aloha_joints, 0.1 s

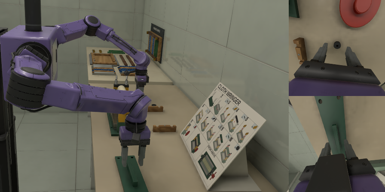R joints 146 86 20 115 -67 -90 -39, 411 -410 68, 0 0 -100, 100 5 0, 46. L joints 112 43 39 80 -46 -70 43, 570 335 49, 0 -1 -100, 0 100 -1, 59. Torso joints 757. Base. Camera 236 -1285 605, 21 92 -32, 98 -19 8
[1.955, 0.750, 0.686, 1.404, -0.796, -1.221, 0.746, 0.62, 2.540, 1.497, 0.351, 2.014, -1.162, -1.567, -0.672, 0.49, 0.757, 0.000, 0.000, 0.000]

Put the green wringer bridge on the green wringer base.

[1.955, 0.750, 0.686, 1.404, -0.796, -1.221, 0.746, 0.62, 2.535, 1.500, 0.347, 2.005, -1.170, -1.559, -0.680, 0.49, 0.757, 0.000, 0.000, 0.000]
